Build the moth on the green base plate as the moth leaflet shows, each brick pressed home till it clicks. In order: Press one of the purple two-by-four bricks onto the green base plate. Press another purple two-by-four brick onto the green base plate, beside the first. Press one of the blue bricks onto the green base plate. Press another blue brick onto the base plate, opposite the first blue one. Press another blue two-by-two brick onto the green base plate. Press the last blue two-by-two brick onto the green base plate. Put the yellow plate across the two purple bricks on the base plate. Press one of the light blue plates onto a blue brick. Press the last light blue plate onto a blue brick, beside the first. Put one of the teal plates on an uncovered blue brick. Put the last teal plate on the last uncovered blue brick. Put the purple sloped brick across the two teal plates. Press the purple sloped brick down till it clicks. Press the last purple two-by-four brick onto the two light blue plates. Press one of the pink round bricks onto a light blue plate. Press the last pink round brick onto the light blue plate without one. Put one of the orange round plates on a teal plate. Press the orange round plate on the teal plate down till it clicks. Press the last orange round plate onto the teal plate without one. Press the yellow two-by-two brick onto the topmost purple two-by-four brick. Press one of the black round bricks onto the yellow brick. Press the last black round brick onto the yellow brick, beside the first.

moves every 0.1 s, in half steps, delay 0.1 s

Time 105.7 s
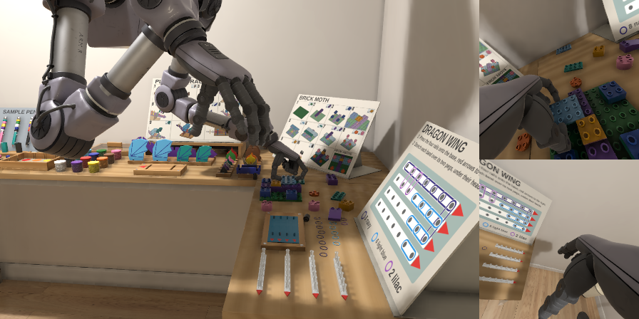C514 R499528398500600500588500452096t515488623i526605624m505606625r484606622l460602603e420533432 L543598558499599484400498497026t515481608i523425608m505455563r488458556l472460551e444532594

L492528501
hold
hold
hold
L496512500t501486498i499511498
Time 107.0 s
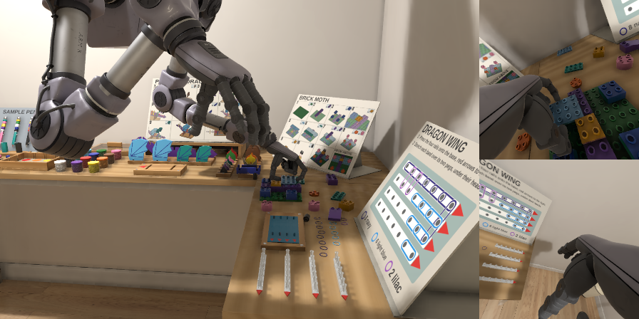C514 R499527398500600500588500452096t515488623i526605624m505606625r484606622l460602603e421533432 L543598558503599484400503496035t514487611i524419615m505455564r488458557l472460551e443532593

Lt501503504i500497503m500500506r500500506l500501505
L502498499i500500499m500500506r500501506l500501504
L500490500m500501505l500501504
L500480500m500501504l500501503
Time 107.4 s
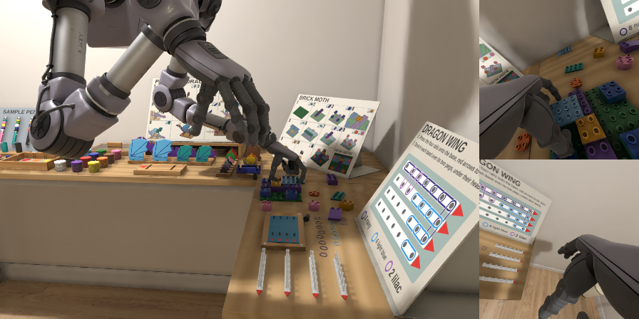C514 R499527398500600500588500452096t515488623i526605624m505606625r484606622l460602603e421533432 L543598558503599484400503496039t515490615i524417617m505456571r489459564l473462557e443532593

L500472500
L500472500t500500501r500500501
L500480500l500500501
hold
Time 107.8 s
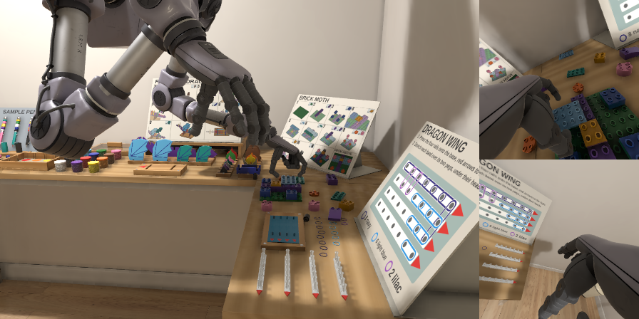C514 R499527398500600500588500452096t515488623i526605624m505606625r484606622l460602603e421533432 L543592558503599484400503496039t515490616i524417617m505457574r489460566l473462559e442531594

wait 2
Lt504498501i500497501m500500501
Lt528482502i501485502m500501515r500501507l500500501
Lt549458492i504459495m500472546r500492533l500501514
Lt550436475i505452487m500419545r497450553l496477540
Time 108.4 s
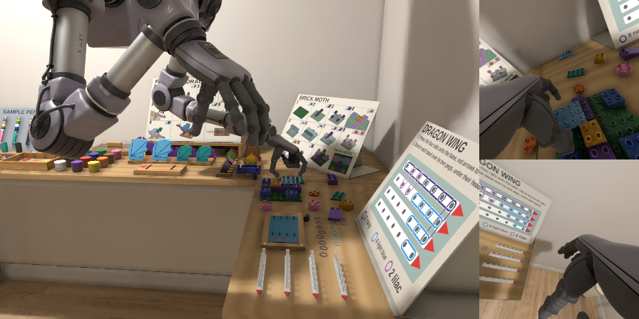C514 R499527398500600500588500452096t515488623i526605624m505606625r484606622l460602603e421533432 L543592558503599484400503496035t531483619i525408619m505458582r489461570l473462560e442531594

Lt522427460i504461482m500397516r492406533l487434537
Lt493442464i502481487m500420488r491403499l483418511
Li501491491r494439477l486437487
Lt488489494i500497497m500492494
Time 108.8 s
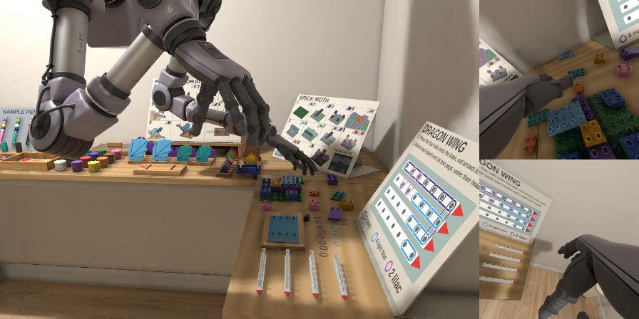C514 R499527398500600500588500452096t515488623i526605624m505606625r484606622l460602603e421533432 L543592558503599484400503496030t566404578i530362602m505356611r481366608l459394598e442531594

Lt496503506i499505506m500519511r500503502l499495495
Lt493511513i498516514m500575514r505552520l504518512
Lt485517516i497521517m500604477r509596496l513563512
Lt477516513i497523514m500582443r508594456l517581479
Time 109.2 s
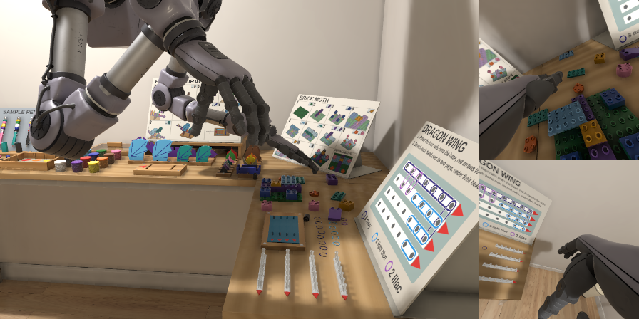C514 R499527398500600500588500452096t515488623i526605624m505606625r484606622l460602603e421533432 L543592558503599484400503496016t557403582i529366606m505378622r481369612l457384590e442531594

Lt482512507r504554440l512563457
Lt489507502i499510504
Lt496505501m500499493l500503482
Lt498503501m500500497r500499494l500500494
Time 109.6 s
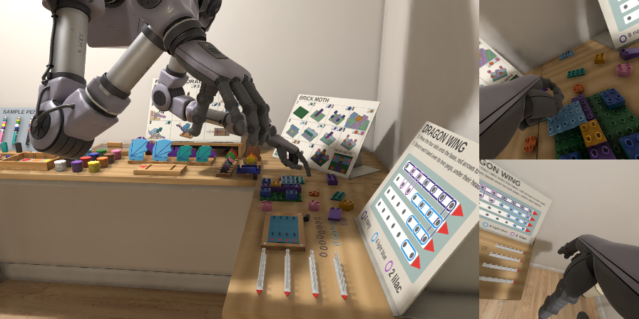C514 R499527398500600500588500452096t515488623i526605624m505606625r484606622l460602603e421533432 L543592558503599484400503496000t534419594i527389621m505460566r489463564l473465560e442531594

L509500496r500499495l500499496
L528498489502500499500t499501500m500500499
L553496481502502499500l500499498
L572496474504506500500
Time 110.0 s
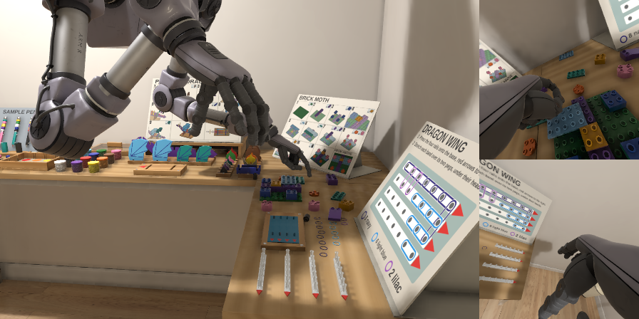C514 R499527398500600500588500452096t515488623i526605624m505606625r484606622l460602603e421533432 L546592557504599485400503496000t533422595i526390621m505460564r489463558l473464555e447534592

L587494469507508501500
L596494465509508500500
L601494461507508501500
L599494462507508501500
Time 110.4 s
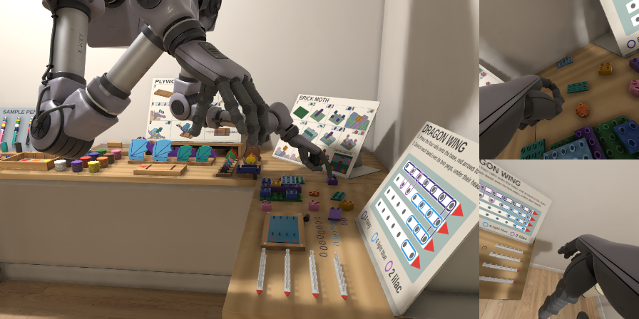C514 R499527398500600500588500452096t515488623i526605624m505606625r484606622l460602603e421533432 L565591550502599489400503502000t532422594i526390621m505460564r489463558l473464554e466540584

L601494461509508500500
L599494462509508500500
L599494462507508501500
L602496463507510501500
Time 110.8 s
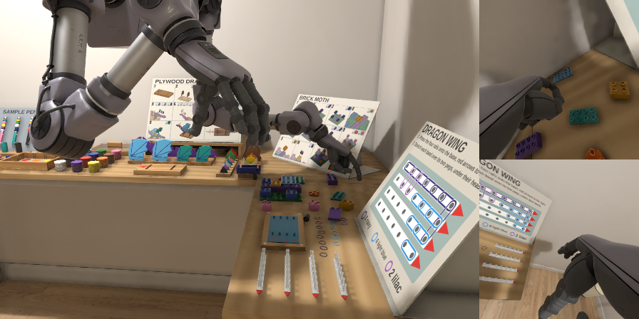C514 R499527398500600499588500452096t515488623i526605624m505606625r484606622l460602603e421533432 L585590542500600495400501508000t532422594i526390621m505460564r489463558l473464554e487541573

L596498465507508501500
L588502467507508501500
L569512473506506499500
L543524483504504500500
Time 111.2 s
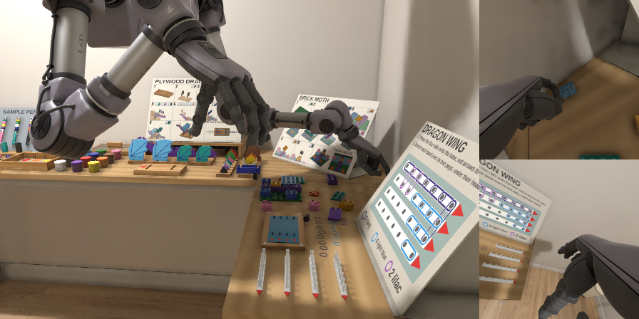C514 R499527398500600500588500452096t515488623i526605624m505606625r484606622l460602603e421533432 L604590535499600500401499514000t532422594i526390621m505460564r489463558l473464554e505536563

L516526493
hold
hold
L500500500
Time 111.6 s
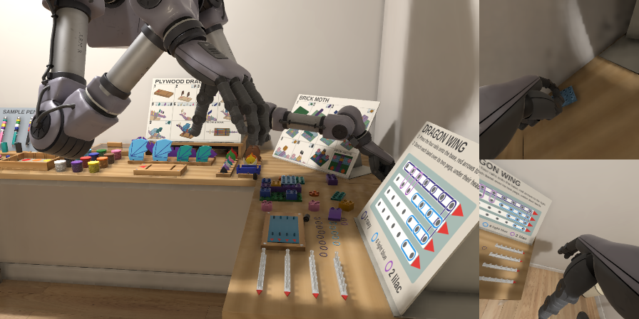C514 R499527398500600500588500452096t515488623i526605624m505606625r484606622l460602603e421533432 L608594534498600501401498515000t532422594i526390621m505460564r489463558l473464554e508535561

hold
L503508501499500498500
L503524501498500496500
L503532501498500496500
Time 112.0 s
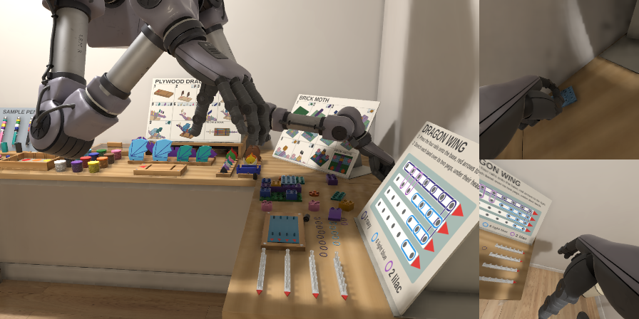C514 R499527398500600500588500452096t515488623i526605624m505606625r484606622l460602603e421533432 L609596534500600500401500515000t532422594i526390621m505460564r489463558l473464554e508535561

L502528499
L501518497
L500512500
L496508502i500501501
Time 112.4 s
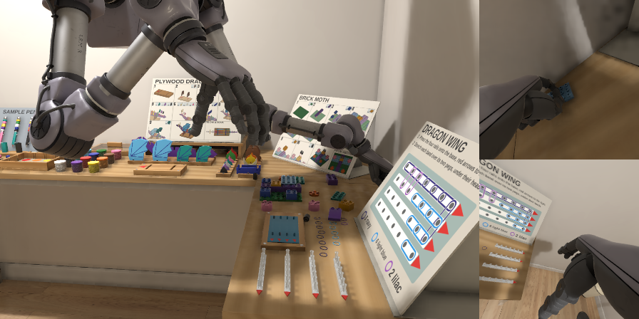C514 R499527398500600500588500452096t515488623i526605624m505606625r484606622l460602603e421533432 L609600534501600500401501515000t532422594i526390621m505460564r489463558l473464554e509535560

L491506504
L484506507
L475504513
L471504518
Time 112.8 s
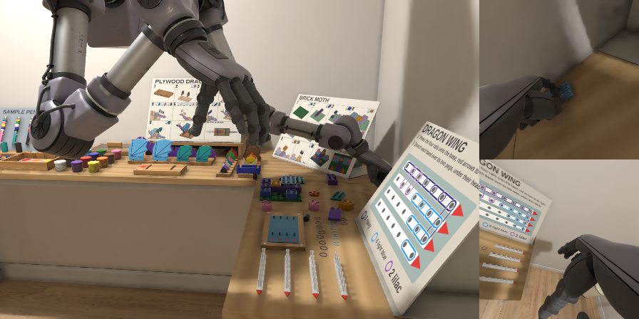C514 R499527398500600500588500452096t515488623i526605624m505606625r484606622l460602603e421533432 L607601535501600500401501515000t532422594i527389621m505460564r489463558l473464554e506536562

L471502518
L475502513
L483502510
L491498504
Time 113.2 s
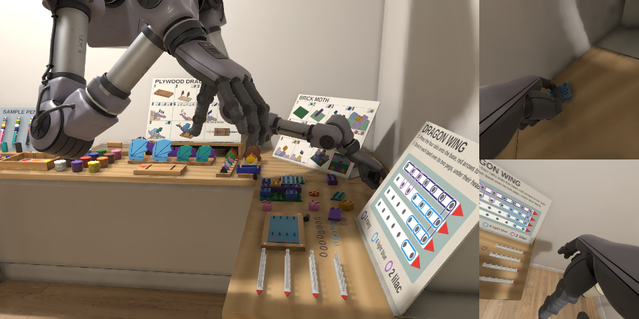C514 R499527398500600500588500452096t515488623i526605624m505606625r484606622l460602603e420533432 L602601538501600500401501515000t532422594i526389621m505460564r489463558l473464554e501538566

L498492501i500502501
L502484499
L504474498
L502470499i500499499
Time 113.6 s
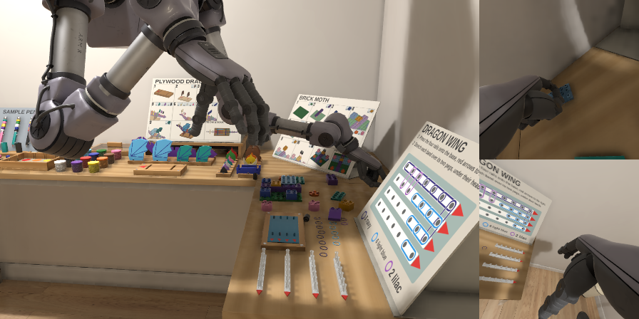C514 R499527398500600500588500452096t515488623i526605624m505606625r484606622l460602603e421533432 L602598538501600500401501515000t532422594i526391622m505460564r489463558l473464554e500538566

L500472500
L500478500
hold
hold
